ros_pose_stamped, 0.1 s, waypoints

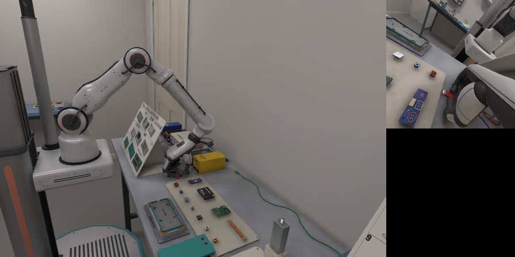R 464 -143 -3, -3 0 -100, -99 15 3, 4, tips 24 48 154, 25 86 156, 9 61 105, -14 57 94, -30 56 84. Base. Camera 96 -1029 590, 42 84 -33, 90 -44 4
pose: {position: {x: 0.4641, y: -0.1428, z: -0.0028}, orientation: {x: 0.653, y: -0.758, z: -0.009, w: 0.009}}
gripper: {position: 0.0038}
thumb: {thumb_x: 0.0243, thumb_y: 0.0484, thumb_z: 0.1544}
index: {index_x: 0.0252, index_y: 0.0857, index_z: 0.1560}
middle: {middle_x: 0.0091, middle_y: 0.0613, middle_z: 0.1053}
ring: {ring_x: -0.0138, ring_y: 0.0572, ring_z: 0.0942}
little: {little_x: -0.0305, little_y: 0.0557, little_z: 0.0842}
base: {forward: 0.0000, left: 0.0000, turn_left: 0.000}

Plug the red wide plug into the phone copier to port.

pose: {position: {x: 0.4634, y: -0.1422, z: -0.0057}, orientation: {x: 0.657, y: -0.754, z: -0.012, w: 0.008}}
gripper: {position: 0.0005}
thumb: {thumb_x: 0.0243, thumb_y: 0.0500, thumb_z: 0.1544}
index: {index_x: 0.0252, index_y: 0.0816, index_z: 0.1569}
middle: {middle_x: 0.0090, middle_y: 0.0614, middle_z: 0.1055}
little: {little_x: -0.0302, little_y: 0.0557, little_z: 0.0844}
